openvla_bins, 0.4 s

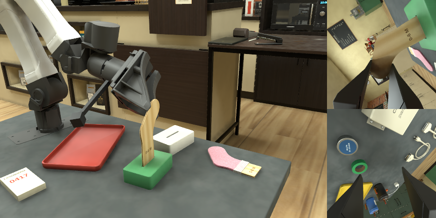R -531 157 151, 42 91 -1, 91 -42 -1, 75. L -28 4 545, 76 37 -53, 33 48 81, 36. Camera 318, -3 -93 -36

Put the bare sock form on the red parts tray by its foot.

128 128 128 128 128 128 255 128 110 120 128 129 128 89
